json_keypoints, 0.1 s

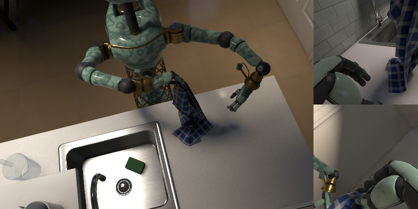R 400 130 1306, 7 70 -71, 8 70 71, 0, tips 12 32 105, 18 42 105, 2 39 105. L 434 344 1076, -18 -38 -91, -87 50 -3, 40, tips 13 -13 105, 18 -66 105, 4 -66 106. Camera 874 36 2182, -42 -1 -91, 21 97 -11
{"right": {"points": [391.5, 45.3, 1391.0, 398.8, 122.7, 1299.0, 400.4, 136.8, 1313.2], "thumb": [11.9, 32.4, 104.8], "index": [17.9, 41.7, 105.3], "middle": [2.0, 39.1, 104.6]}, "left": {"points": [456.2, 389.6, 1184.8, 408.2, 358.9, 1075.0, 460.1, 328.9, 1077.1], "thumb": [12.7, -13.2, 104.5], "index": [17.6, -65.6, 104.9], "middle": [3.5, -65.9, 105.8]}}

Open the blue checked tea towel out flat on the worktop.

{"right": {"points": [395.0, 27.0, 1426.9, 401.6, 119.4, 1349.9, 402.6, 130.9, 1366.4], "thumb": [16.0, 61.5, 90.3], "index": [15.6, 24.0, 96.1], "middle": [4.3, 31.8, 100.6]}, "left": {"points": [453.2, 399.2, 1185.9, 402.4, 359.9, 1080.2, 455.4, 332.5, 1081.9], "thumb": [12.9, -13.1, 104.9], "index": [17.6, -65.8, 104.9], "middle": [3.5, -66.1, 105.8]}}
